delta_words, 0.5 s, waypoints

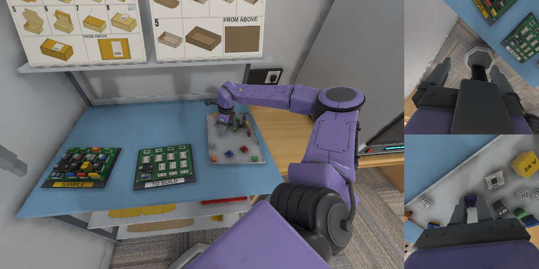R 101 546 527, 0 100 0, 35 0 94, 25. L -397 261 119, 0 100 0, 82 0 58, 94. Base. Head -35 48. Camera 571, 0 74 67, 100 0 0

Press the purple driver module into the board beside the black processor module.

R left 12 up 29 near 6 ccw 10 close 25 L right 0 B500500500
